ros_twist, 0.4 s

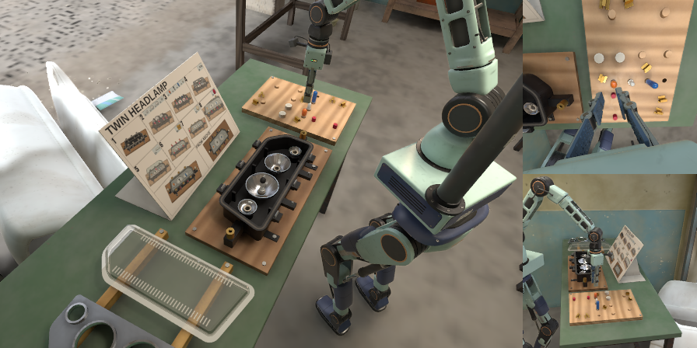R 495 111 111, -1 0 -100, 73 -68 -1, 29. Base. Camera -259 779 765, 56 -37 -74, -49 -87 6

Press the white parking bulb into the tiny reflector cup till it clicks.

twist: {linear: {x: 0.083, y: -0.109, z: -0.056}, angular: {x: 0.00, y: 0.00, z: 0.00}}
gripper: {position: 0.029}
cmd_vel: {linear: {x: 0.000, y: 0.000}, angular: {z: 0.000}}
